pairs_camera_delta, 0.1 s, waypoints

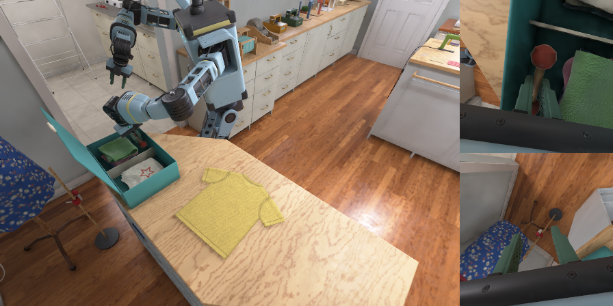R -590 -364 1197, -42 64 64, 91 32 28, 45. L -450 -68 1118, 15 60 79, -70 62 -34, 12. Base. Camera 818, 0 -71 -70

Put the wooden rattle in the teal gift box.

R: position x=-1 y=+0 z=+0 | L: position x=+1 y=+19 z=+19 rotation rx=+0.5 ry=+0.4 rz=-0.4 grip=-3 | base forward=+0 left=+0 turn_left=+0.0
